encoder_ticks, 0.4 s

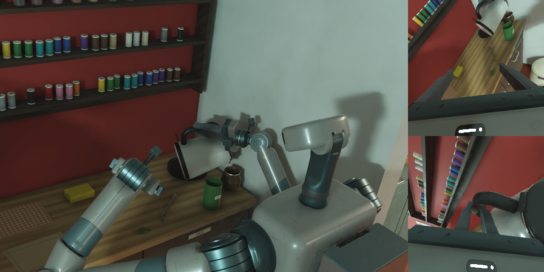R joints 34 20 1 104 -128 55 51, 805 -258 289, 88 47 -9, 9 -34 -94, 23. L joints 53 44 -26 141 -119 89 8, 570 156 318, 66 -49 -57, -73 -58 -36, 128. Torso joints 752. Camera -496 859 1141, 66 -59 -46, -61 -78 12
2430,2275,2064,3227,588,2678,2628,23,2648,2544,1747,3650,694,3063,2141,128,752

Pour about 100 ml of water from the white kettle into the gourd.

2427,2275,2071,3229,599,2667,2624,0,2647,2544,1748,3652,694,3063,2142,128,753
